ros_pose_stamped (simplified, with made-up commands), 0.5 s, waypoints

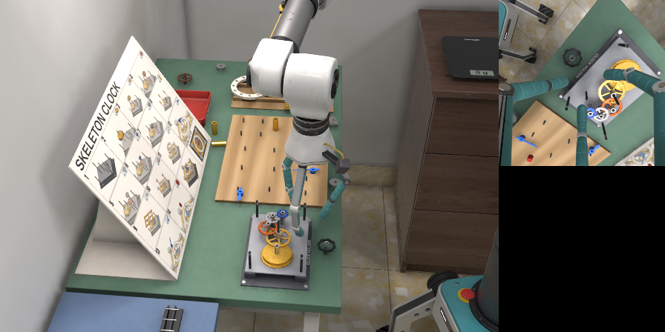R 548 73 83, -1 0 -100, 100 -6 -1, 54, tips 0 -28 199, 39 19 201, -24 14 200. Base. Camera 771 930 946, -10 -76 -65, -99 15 -2
pose: {position: {x: 0.5480, y: 0.0734, z: 0.0829}, orientation: {x: -0.727, y: -0.687, z: 0.002, w: 0.004}}
gripper: {position: 0.0536}
thumb: {thumb_x: 0.0000, thumb_y: -0.0284, thumb_z: 0.1994}
index: {index_x: 0.0385, index_y: 0.0187, index_z: 0.2008}
middle: {middle_x: -0.0244, middle_y: 0.0144, middle_z: 0.1996}
base: {forward: 0.0000, left: 0.0000, turn_left: 0.000}

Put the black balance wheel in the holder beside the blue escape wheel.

pose: {position: {x: 0.5168, y: 0.1034, z: 0.0531}, orientation: {x: -0.787, y: -0.617, z: 0.001, w: -0.001}}
gripper: {position: 0.0442}
thumb: {thumb_x: 0.0000, thumb_y: -0.0282, thumb_z: 0.1994}
index: {index_x: 0.0253, index_y: 0.0141, index_z: 0.1997}
middle: {middle_x: -0.0245, middle_y: 0.0146, middle_z: 0.1995}
base: {forward: -0.0001, left: -0.0003, turn_left: -0.001}
